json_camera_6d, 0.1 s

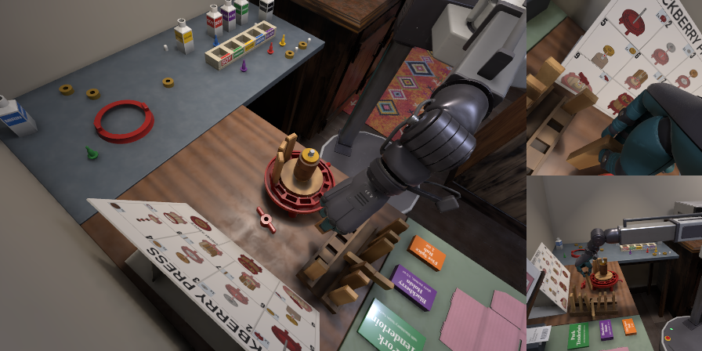R 145 92 511, -9 32 94, -78 57 -27, 8, tips 15 34 122, 23 56 121, 5 57 123, -8 29 71, -16 30 63. Base. Camera 641, 10 -52 -85
{"arm": {"position": [0.145, 0.092, 0.511], "rotation": [0.625, 0.755, -0.199, -0.775, 0.571, -0.270], "gripper": 0.008, "thumb": [0.015, 0.034, 0.122], "index": [0.023, 0.056, 0.121], "middle": [0.005, 0.057, 0.123], "ring": [-0.008, 0.029, 0.071], "little": [-0.016, 0.030, 0.063]}, "base": [0.000, 0.000, 0.000]}

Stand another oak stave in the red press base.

{"arm": {"position": [0.119, 0.054, 0.515], "rotation": [0.615, 0.748, -0.249, -0.782, 0.539, -0.312], "gripper": 0.000, "thumb": [0.017, 0.056, 0.112], "index": [0.021, 0.046, 0.118], "middle": [0.005, 0.047, 0.117], "ring": [-0.008, 0.029, 0.069], "little": [-0.015, 0.030, 0.064]}, "base": [0.000, 0.000, 0.000]}
